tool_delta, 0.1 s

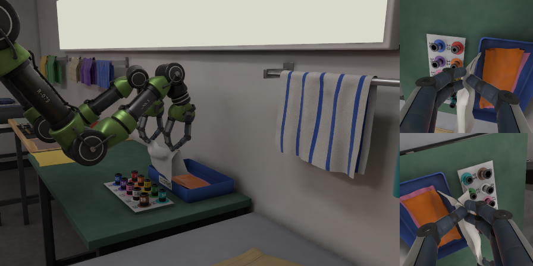R -85 303 1188, -24 97 -10, -89 -26 -37, 0, tips 0 -7 145, 12 5 147, -12 2 146. L -185 315 1343, -11 99 -7, 83 13 54, 0, tips 0 8 143, 12 -8 145, -12 -8 145. Base. Camera 487, 0 21 98, 100 0 0

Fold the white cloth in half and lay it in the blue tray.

R500501504491499502500t500513494i500489495m500491495 L499499504504500501501t500493497i500507497m500506498 B500500500
